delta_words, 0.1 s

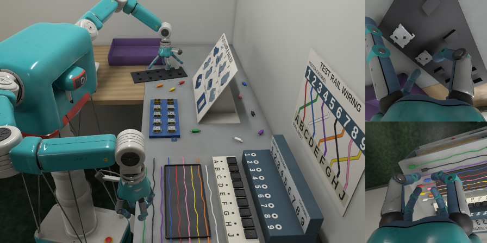R -112 703 580, -1 100 1, 83 0 56, 33, tips 0 -23 123, 22 0 123, 0 23 123, -23 0 123. L -82 842 1717, 0 100 0, 35 0 -94, 36, tips 0 25 111, 96 0 109, 0 -25 111, -97 0 108. Base. Camera 870, 1 58 82, 100 -2 0

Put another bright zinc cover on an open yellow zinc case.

R right 0 open 1t500500500i500500500m500500500r501500500 L right 4 down 2 near 1 close 1t500500500i500500500m500499500r500500500 B500500500
